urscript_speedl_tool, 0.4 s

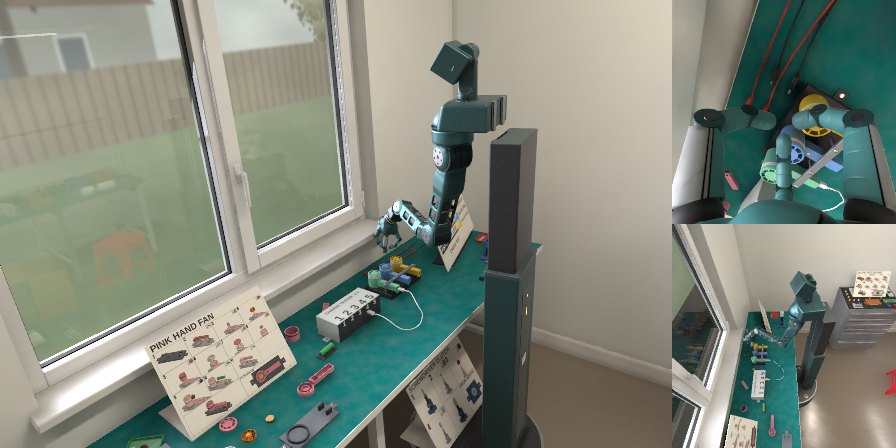R 134 923 1966, -12 99 10, 72 16 -68, 22, tips 0 -19 136, 17 10 137, -17 10 136. Base. Camera 1803, -4 37 93, 100 10 0

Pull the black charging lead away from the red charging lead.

speedl(in_tool([-0.004, -0.027, 0.113, 0.00, -0.01, 0.01]), a=5)
rq_move(217)
set_thumb([0.000, 0.000, 0.000])
set_index([0.000, 0.000, 0.000])
set_middle([0.000, 0.000, 0.000])
set_base([0.000, 0.000, 0.000])
